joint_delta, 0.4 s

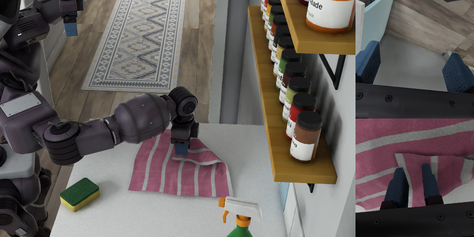R joints 106 97 -55 86 -83 95 -138, 754 -494 40, 2 0 -100, 40 92 1, 23. L joints 158 41 -56 111 -51 106 -64, 456 -52 269, 0 0 -100, 0 100 0, 94. Torso joints 54. Camera 501 -1605 990, 17 79 -59, 98 -20 1

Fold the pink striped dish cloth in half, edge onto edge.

R491501498504499489505500
